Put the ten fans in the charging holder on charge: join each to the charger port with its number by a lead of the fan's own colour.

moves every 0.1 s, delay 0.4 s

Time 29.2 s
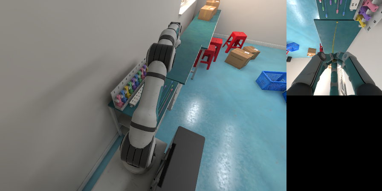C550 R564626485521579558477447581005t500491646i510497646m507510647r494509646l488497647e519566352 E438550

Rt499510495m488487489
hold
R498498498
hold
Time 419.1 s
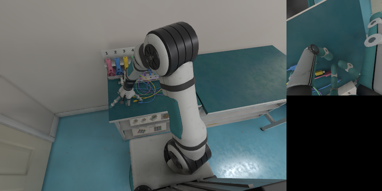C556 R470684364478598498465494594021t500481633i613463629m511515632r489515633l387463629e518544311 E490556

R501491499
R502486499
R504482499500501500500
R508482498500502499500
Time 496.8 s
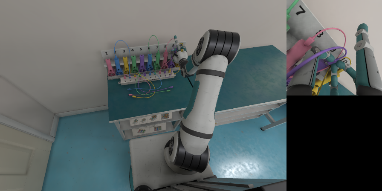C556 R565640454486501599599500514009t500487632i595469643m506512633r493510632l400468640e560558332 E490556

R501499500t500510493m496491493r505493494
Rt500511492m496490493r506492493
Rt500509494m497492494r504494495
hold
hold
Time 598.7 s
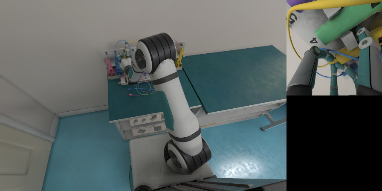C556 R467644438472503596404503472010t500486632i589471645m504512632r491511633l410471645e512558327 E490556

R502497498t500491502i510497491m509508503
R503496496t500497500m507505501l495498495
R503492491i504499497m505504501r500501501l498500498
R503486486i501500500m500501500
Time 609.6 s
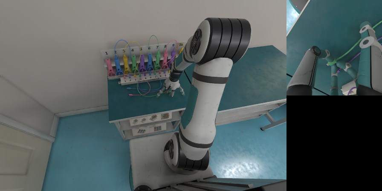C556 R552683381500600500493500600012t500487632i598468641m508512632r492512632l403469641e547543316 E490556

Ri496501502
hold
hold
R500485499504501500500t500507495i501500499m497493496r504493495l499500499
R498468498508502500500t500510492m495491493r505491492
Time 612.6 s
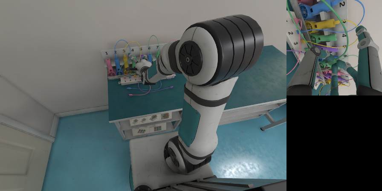C556 R497638412482534592587462531010t500486632i590471645m508511632r493511632l411471645e532535298 E490556

R499500513
hold
hold
hold
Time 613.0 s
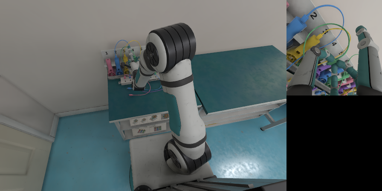C556 R488639424488504599599496512010t500487632i590471645m508510632r493511632l411472645e519548317 E490556

hold
hold
R501499500
hold
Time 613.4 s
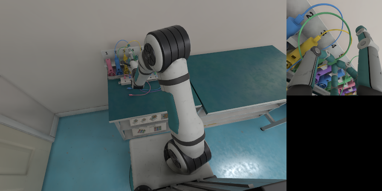C556 R487639427488502599599497512010t500487632i590471645m507511632r493511632l410473645e518550320 E490556

R501499500
R499499506502500502500
R497500514504500503500
R496501521
R496500523
R497499520
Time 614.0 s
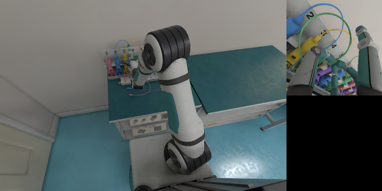C556 R487639428488502599599497512010t500487632i590471645m507511632r493511632l410473645e518550320 E490556

R497499515
R498498510502501502500
R499498506
hold
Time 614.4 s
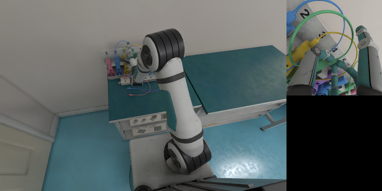C556 R485641437488500599599498512010t500487632i590471645m507511632r493511632l404474642e517554325 E490556

hold
R500497502
hold
hold
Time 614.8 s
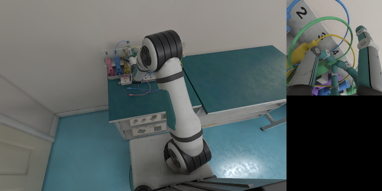C556 R485641440489500599599499511010t500487632i590471645m507511632r493511632l403472642e516556327 E490556

R500499502
R500501502
R500501503
R500500503
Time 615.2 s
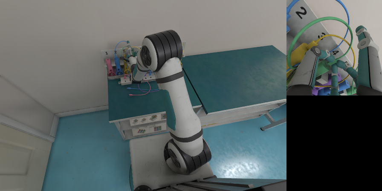C556 R485641440489500599599499511010t500487632i590471645m507511632r493511632l403472642e516556327 E490556

R501501502
R501502500
hold
hold
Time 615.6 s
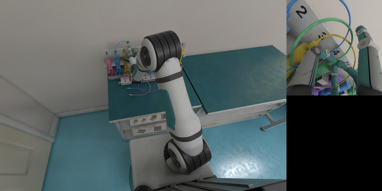C556 R484642441489500599599499511010t500487632i590471645m507511632r494511632l404472642e516557327 E490556

hold
Rt500512491m493490491r505490492l507499503
R501504500t500513490m493489490r505490491
R501506499
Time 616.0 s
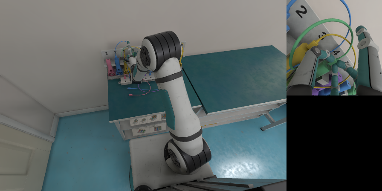C556 R484642441489500599599499511010t500488632i590471645m507511632r494511632l404472642e516557328 E490556

R501507499r505489491
R501507500501500500500
R501508500
hold
hold
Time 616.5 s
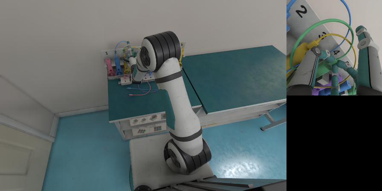C556 R484642441489499599599499511010t500488632i590471645m508512632r494511632l405472642e516558328 E490556

R502509500
hold
hold
hold
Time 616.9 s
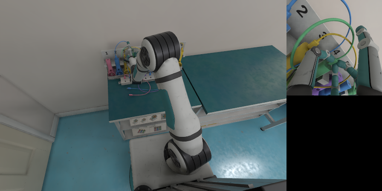C556 R484642441488499599599499512010t500488632i590471645m508512633r495511632l405472642e516558329 E490556

hold
hold
hold
R501509499
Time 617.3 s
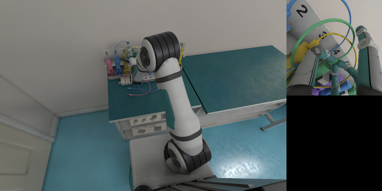C556 R485642441488498599599499512010t500488632i590471645m509512633r495511632l405472642e516558329 E490556

hold
hold
hold
R501503500
R501498500
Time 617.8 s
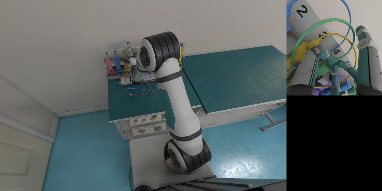C556 R484642441488498599599499512010t500488632i590471645m509512633r495511632l405472643e515558329 E490556

R501495500499500500500
R501494500498500500500
R501494499
R501496498
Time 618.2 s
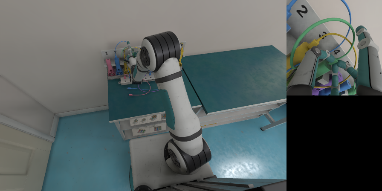C556 R485642441488499599599499512010t500488632i590471645m508512633r495511632l406472643e516558328 E490556

R501497499501501500500
hold
hold
hold
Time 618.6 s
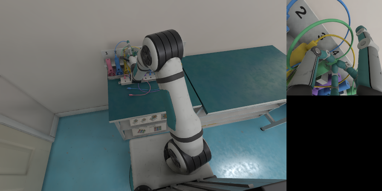C556 R485641440488502599599499512009t500488631i590471645m507512632r494511632l406471643e517555326 E490556

R502499499
hold
R502500500
R502502500
hold
R501501500
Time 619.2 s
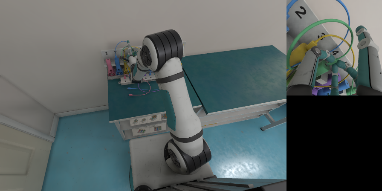C556 R485641440489502599599498511009t500488631i590471645m507512632r494511632l406471642e517555326 E490556

hold
hold
hold
hold
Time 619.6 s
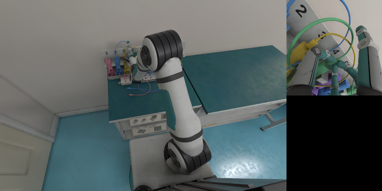C556 R485642440489502599599499511009t500488631i590471645m507512632r494511632l407471643e517556326 E490556

R500499500
R499499500
R499499500
R500500500
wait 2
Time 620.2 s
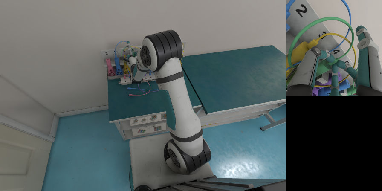C556 R485642440489502599599499511009t500488631i590471645m507512632r494511632l408471643e516556327 E490556

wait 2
R501502500
R501505500
R501506500
R501507499
R502508499
R502509499
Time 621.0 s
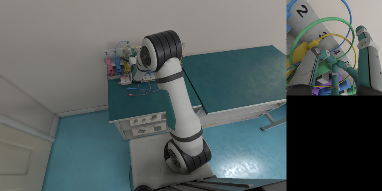C556 R484642441489502599599499511009t500488631i590471645m508512632r495511632l407471643e516556327 E490556

hold
R502509499
hold
hold
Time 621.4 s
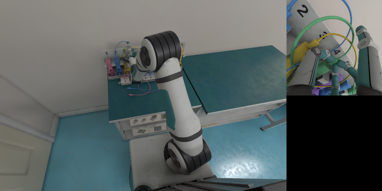C556 R484642441489501599599499511009t500488631i590471645m509511633r496511632l407471643e516557328 E490556

hold
R502510499
hold
R502509499
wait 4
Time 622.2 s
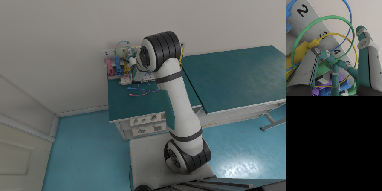C556 R484642441489501599599499511010t500488631i590471645m509511633r496511632l407471644e516557328 E490556

R502510499
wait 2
R502503499
R502498499
R501497500500503500500
R501497500501505500500
R500498499501506500500
R500499500501505500500
R501500500501503501500
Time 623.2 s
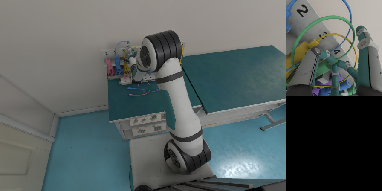C556 R485642440489502599599499511009t500488631i590471645m508512632r495511632l408471644e516556327 E490556

R501501500
hold
R501501500501500500500
hold
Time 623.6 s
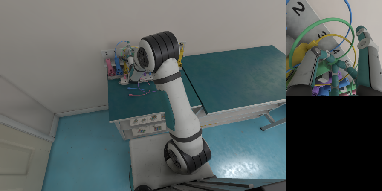C556 R485642440496502600600498504009t500488631i590471645m508512632r495511632l408471644e514557326 E490556

R501501499
hold
hold
R501502500
R501504499
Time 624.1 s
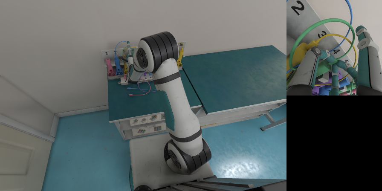C556 R485642441497502600600498503009t500488631i590471645m508512632r495511632l407471643e514557327 E490556

R502506499
R502507499
R502507499
R502507498
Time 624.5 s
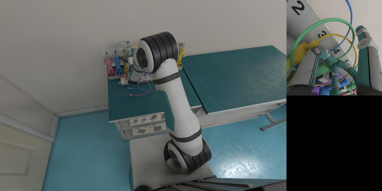C556 R485642441497502600600499503009t500488631i590471645m508511632r495511632l407471643e514557327 E490556

R502508498
hold
R502508499
hold
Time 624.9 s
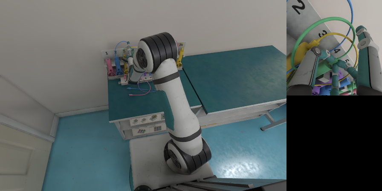C556 R485643441497501600600499503009t500488632i590471645m509511633r496511632l407471643e513558328 E490556

hold
R502508498
hold
hold
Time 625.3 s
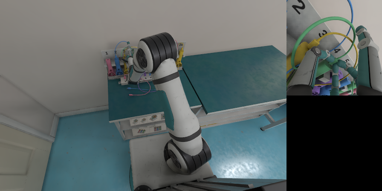C556 R485643441497501600600499503010t500488632i590471645m509511633r496511632l407471644e513558328 E490556

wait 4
R502509499
hold
hold
hold
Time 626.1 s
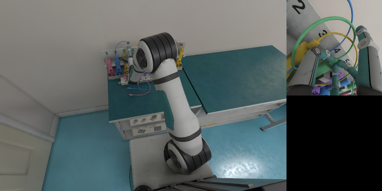C556 R485643441497501600600499503010t500488632i590471645m509511633r496511632l408471644e513558328 E490556

R502501498
R502497498m491489490r504490491
R502496499t500507493i506498497m494493493r501494494l496498498
R502496499t500496499i516495490m501502498r495502499l487495492
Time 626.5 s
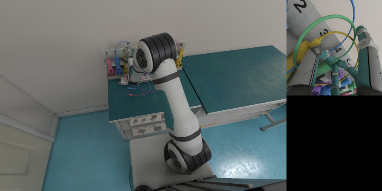C556 R485644441497501600600499503010t500488632i590471645m509511633r496511632l408471644e513559328 E490556

Rt500489501i517495489m506508500r491507501l483494489
Rt500488503i513496491m507509501r491509502l485495489
R501498498t500491502i511497491l489496491
R501496496m503503501r497503501
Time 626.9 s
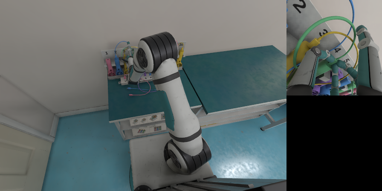C556 R485643440497502600600499503010t500488631i593470644m508512632r495512631l407470643e514558327 E490556

R503492491t500499499m501500500r499501500
R504486486
R505479480t500501500i502499498
R506473474
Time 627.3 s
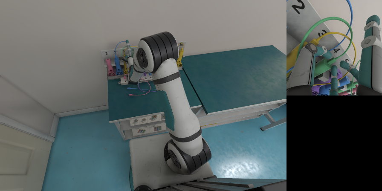C556 R485643440497501600600499503033t500475633i610464632m514520633r486520633l389464631e514557326 E490556

R507466470
R507462468
R507465469
R507471473
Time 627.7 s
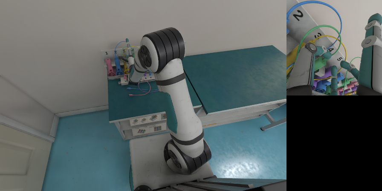C556 R487636433497501600600499503033t500475633i612464630m515520633r485520633l387463629e516552321 E490556

R504483484
hold
hold
hold
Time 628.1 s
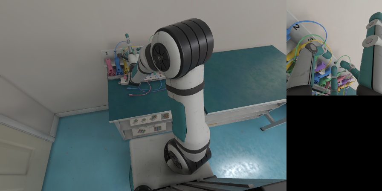C556 R489621419497501600600499503033t500476633i613463629m515520633r485520633l387463629e522540305 E490556

hold
hold
R501503493493495496500t500503500m498497500r502497500
R499507486485489491500t500505500m497496500r503496500
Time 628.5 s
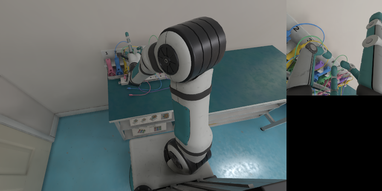C556 R490618417497501600600499503033t500476633i613463629m515520633r485520633l387463629e525537300 E490556

R499511479480483485500t500505500m497496500r503496500
R498515476477480481500t500502499m498499499r501499499
R498517475476478477500t500501500m499500500r501500500
R497517474476477475500t500502499m499499499r501499499
R497516476477477475500t500505497i497501502m497496497r503496497l504502504
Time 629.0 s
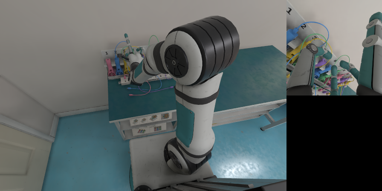C556 R489620414490512599599493511028t500478633i613463629m513518633r487518633l387463629e529535295 E490556

R497515478479477477500t500500501i499500500m500499500r500500501l500501500
R497514480479476478500t500498501i501500499r500500501l499500499
R495514479478473478500i502499498m501501502l498499498
R495516479477472478500
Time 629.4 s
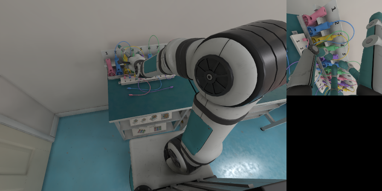C556 R486629403472551581583471547023t500481632i613463629m511516632r488516632l387463629e537531282 E490556

R495519480477472478500i504499496
R494526480478473478500
R493537479478474477500
R494548481483480482500i503499498
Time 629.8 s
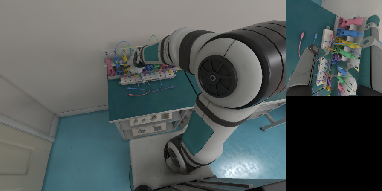C556 R485637393471583548547469582021t500481632i609464632m511515632r489515632l387464629e537531283 E490556

R497556486491490491500
R500551490497497497500i503499497
R500538493i502499498
R500523495
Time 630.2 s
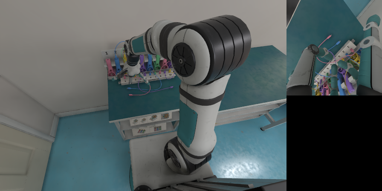C556 R483649382492599508501492600021t500481632i610465632m511515633r489515632l387463629e528536299 E490556

hold
R500501499
R501499500500500500500
R501499500
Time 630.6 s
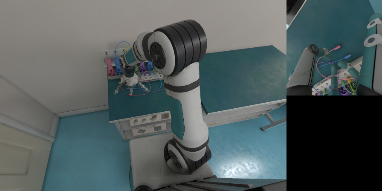C556 R482671377500600500491500600021t500481632i613464629m511515633r489515632l387463629e521543310 E490556

hold
hold
R499506500500502500500
R497515502500504500500
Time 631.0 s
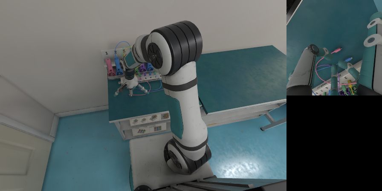C556 R482674377500600500491500600021t500481632i613463629m511515633r489515632l387463629e520543311 E490556

R496524503500505500500
R495527503501506500500
R497523502501505501500
R499515500
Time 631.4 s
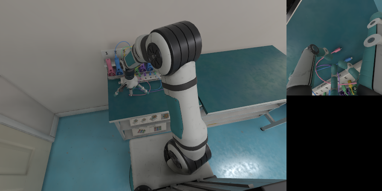C556 R481675377500600500493500600021t500481632i613463629m511515633r489515632l387463629e519544312 E490556

R501508497
R501503495500500500500
R501500494
R501498494
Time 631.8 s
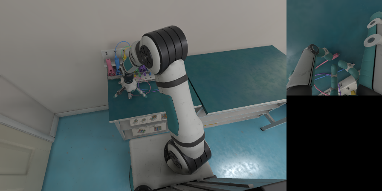C556 R479686379500600500501500600021t500481632i613463629m511515633r489515632l387463629e515549318 E490556

R501498494
R501499493
R500499493
R500498494
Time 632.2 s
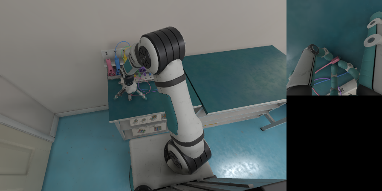C556 R479688377500600500501500600021t500481632i613463629m511515633r489515632l387463629e515550318 E490556

R501499494
R502501494
R501502495
R501501497
